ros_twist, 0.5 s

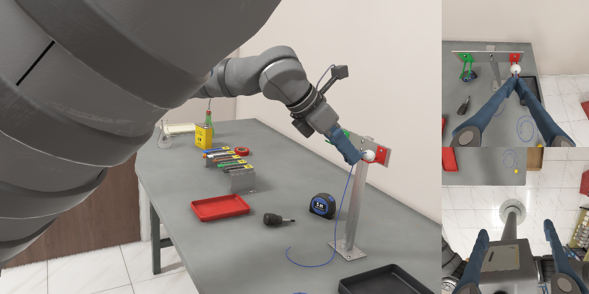R 327 -94 521, 0 0 -100, 6 -100 0, 124. L 768 -20 296, 69 -21 -69, -30 -95 -1, 0. Camera 155 -513 583, 48 80 -35, 87 -50 4

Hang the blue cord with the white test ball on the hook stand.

right_twist: {linear: {x: 0.000, y: 0.000, z: 0.000}, angular: {x: 0.00, y: 0.00, z: 0.00}}
right_gripper: {position: 0.124}
left_twist: {linear: {x: 0.035, y: -0.005, z: -0.059}, angular: {x: -0.14, y: -0.45, z: -0.02}}
left_gripper: {position: 0.000}
